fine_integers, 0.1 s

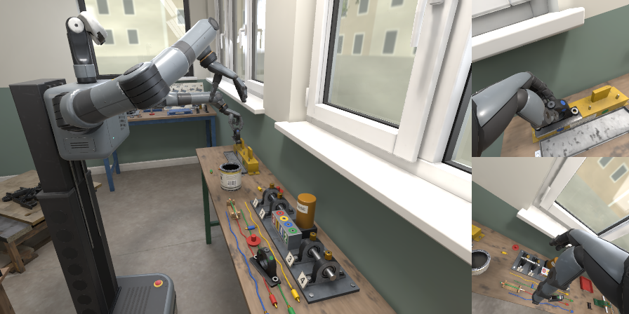R 545 -27 479, 0 0 -100, 100 0 0, 96, tips 17 -13 122, 29 106 123, 6 107 125, -18 107 121. L 631 564 189, 8 -37 -93, -98 -19 -1, 17, tips 16 -30 123, 25 -63 125, 6 -63 124, -14 -43 57. Base. Camera 490 -1020 651, 8 92 -38, 100 -9 -1
54455,-2691,47908,22215,22211,-28,9600,1683,-1275,12192,2906,10598,12349,560,10701,12461,-1797,10681,12108,63139,56423,18887,22160,-18230,4363,1656,1586,-3012,12330,2494,-6291,12503,560,-6345,12424,-1359,-4321,5658,0,0,0

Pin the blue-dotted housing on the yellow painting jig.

54332,-2853,47988,22216,22215,-2,9600,1682,-1267,12195,2905,10593,12351,560,10697,12462,-1797,10676,12109,62969,56981,17854,21947,-18491,4270,148,2275,-6665,10679,2294,-4188,11681,560,-4645,11624,-1351,-4330,5661,1,0,5
